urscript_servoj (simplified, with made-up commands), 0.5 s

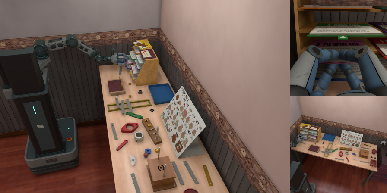R joints 30 58 75 65 9 -44 141, 184 -817 108, -9 -99 -10, -71 13 -69, 7, tips 0 -13 156, 13 0 156, 0 13 156, -12 0 155. Torso joints 587. Base. Camera -1762 -463 1184, 76 -21 -61, -25 -97 1
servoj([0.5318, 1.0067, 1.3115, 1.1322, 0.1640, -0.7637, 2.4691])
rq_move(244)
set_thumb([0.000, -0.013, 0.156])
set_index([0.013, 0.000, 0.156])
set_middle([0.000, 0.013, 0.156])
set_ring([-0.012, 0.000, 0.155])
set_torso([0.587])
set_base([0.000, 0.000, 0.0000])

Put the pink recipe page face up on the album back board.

servoj([0.3237, 1.2306, 1.2571, 1.3654, 0.1977, -1.0385, 2.5142])
rq_move(255)
set_thumb([0.000, 0.013, 0.137])
set_index([-0.025, -0.001, 0.125])
set_middle([0.000, -0.023, 0.127])
set_ring([0.024, -0.001, 0.127])
set_base([0.000, 0.000, 0.0001])
